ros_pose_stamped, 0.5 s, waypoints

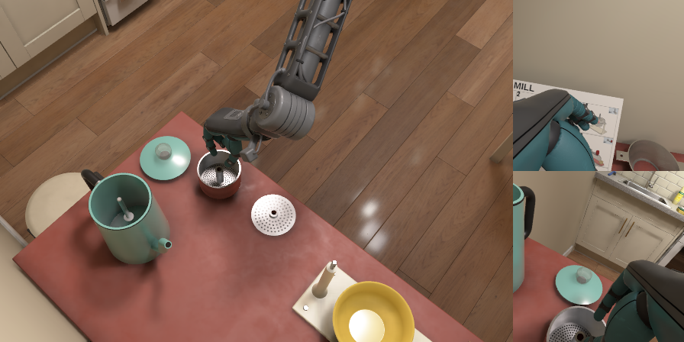R 382 -585 93, 17 0 -98, 1 -100 0, 12, tips 15 28 125, 15 66 126, 6 44 74, -10 41 66. L 486 14 338, 23 -61 -76, -93 -38 2, 96, tips 15 12 123, 21 -106 124, 4 -106 125, -13 -107 122. Camera 705 -238 915, -37 -29 -88, -65 76 2
right_pose: {position: {x: 0.3824, y: -0.5850, z: 0.0934}, orientation: {x: -0.996, y: -0.003, z: -0.087, w: 0.002}}
right_gripper: {position: 0.0116}
right_thumb: {thumb_x: 0.0148, thumb_y: 0.0280, thumb_z: 0.1246}
right_index: {index_x: 0.0151, index_y: 0.0656, index_z: 0.1255}
right_middle: {middle_x: 0.0065, middle_y: 0.0436, middle_z: 0.0742}
right_ring: {ring_x: -0.0101, ring_y: 0.0406, ring_z: 0.0659}
left_pose: {position: {x: 0.4856, y: 0.0135, z: 0.3379}, orientation: {x: 0.781, y: -0.521, z: 0.280, w: 0.202}}
left_gripper: {position: 0.0960}
left_thumb: {thumb_x: 0.0150, thumb_y: 0.0120, thumb_z: 0.1231}
left_index: {index_x: 0.0211, index_y: -0.1056, index_z: 0.1242}
left_middle: {middle_x: 0.0040, middle_y: -0.1062, middle_z: 0.1253}
left_ring: {ring_x: -0.0126, ring_y: -0.1069, ring_z: 0.1215}

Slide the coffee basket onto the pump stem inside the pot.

right_pose: {position: {x: 0.3839, y: -0.5837, z: 0.0854}, orientation: {x: -0.996, y: -0.002, z: -0.087, w: 0.001}}
right_gripper: {position: 0.0112}
right_thumb: {thumb_x: 0.0144, thumb_y: 0.0279, thumb_z: 0.1246}
right_index: {index_x: 0.0146, index_y: 0.0655, index_z: 0.1255}
right_middle: {middle_x: 0.0064, middle_y: 0.0435, middle_z: 0.0743}
right_ring: {ring_x: -0.0101, ring_y: 0.0406, ring_z: 0.0658}
left_pose: {position: {x: 0.4858, y: 0.0136, z: 0.3381}, orientation: {x: 0.780, y: -0.521, z: 0.280, w: 0.202}}
